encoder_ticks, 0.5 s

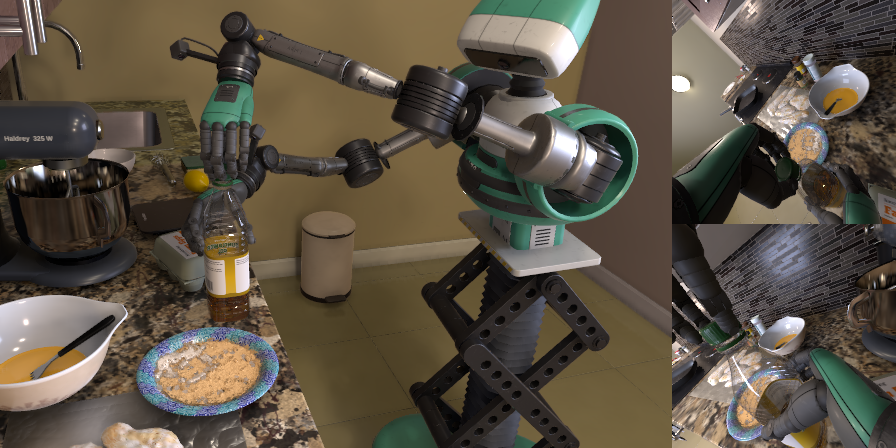R joints 58 13 -45 75 -114 43 -130, 622 107 145, -9 88 -47, 99 10 0, 69, tips 14 -3 125, 21 81 125, 4 81 126, -13 80 121, -27 79 109. L joints 117 2 -101 41 75 -111 99, 620 114 278, -1 1 -100, -33 -94 0, 28, tips 15 -24 124, 21 -67 125, 4 -68 125, -12 -62 122, -28 -64 109. Torso joints 287. Camera 650 1053 611, -22 -88 -42, -98 22 5
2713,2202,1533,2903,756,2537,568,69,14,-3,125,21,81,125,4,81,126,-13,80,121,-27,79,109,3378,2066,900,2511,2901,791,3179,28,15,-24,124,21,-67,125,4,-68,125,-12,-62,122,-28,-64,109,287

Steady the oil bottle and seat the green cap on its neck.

2714,2200,1533,2898,758,2536,564,54,13,16,128,20,64,122,5,73,124,-12,76,121,-27,78,109,3395,2303,948,2861,2895,1025,2874,13,17,-49,116,20,-52,120,5,-58,122,-12,-63,122,-28,-65,109,286
